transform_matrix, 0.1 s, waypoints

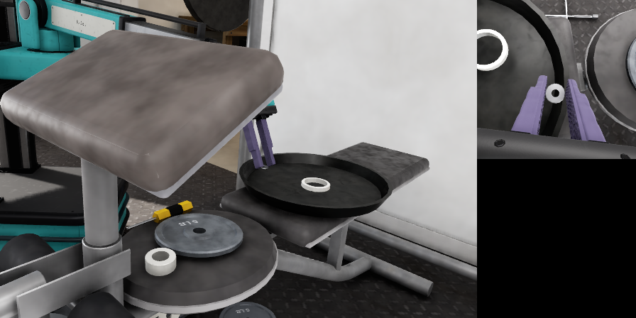R 748 -573 612, 27 -45 -85, -86 -51 0, 27. Camera 598 -1566 959, 8 94 -33, 100 -6 7
matrix: 0.436 -0.857 0.274 0.748 -0.728 -0.515 -0.453 -0.573 0.529 -0.002 -0.848 0.612; gripper: 0.027

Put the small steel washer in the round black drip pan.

matrix: 0.470 -0.834 0.291 0.773 -0.712 -0.552 -0.434 -0.551 0.522 -0.003 -0.853 0.602; gripper: 0.024
